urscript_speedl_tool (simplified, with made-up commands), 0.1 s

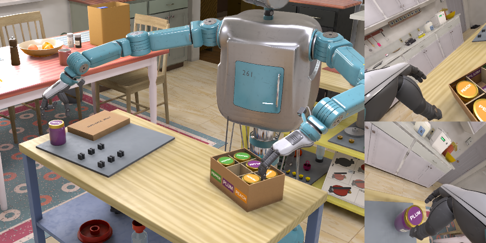R -489 722 1716, 0 100 0, -97 0 -26, 49, tips 15 2 125, 15 90 125, 6 43 74. L 272 681 1215, -22 96 15, 83 11 54, 84, tips 15 3 124, 21 -96 125, 4 -96 125. Base. Camera 854, 0 40 92, 100 -1 0

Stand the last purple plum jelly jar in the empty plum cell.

right: speedl(in_tool([0.006, 0.003, 0.078, 0.00, 0.00, 0.00]), a=5)
right: rq_move(124)
right: set_thumb([0.000, 0.000, 0.000])
right: set_index([0.000, 0.000, 0.000])
right: set_middle([0.000, 0.000, 0.000])
left: speedl(in_tool([0.000, 0.000, 0.000, 0.00, 0.00, 0.00]), a=5)
left: rq_move(34)
left: set_thumb([0.000, 0.000, 0.000])
left: set_index([0.000, 0.000, 0.000])
left: set_middle([0.000, 0.000, 0.000])
set_base([0.000, 0.000, 0.00])
